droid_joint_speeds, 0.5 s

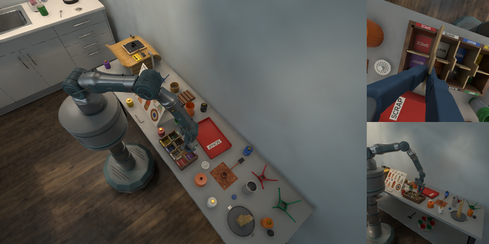R joints 71 69 81 -8 33 -45, 204 -574 915, -10 4 -99, 33 95 1, 3. Torso joints 438. Base. Camera -246 -814 2090, 45 28 -85, 55 -84 2

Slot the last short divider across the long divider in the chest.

[0.05, 0.02, 0.07, 0.19, -0.19, -0.20, 1.00, 0.000, 0.000, 0.000, 0.000]
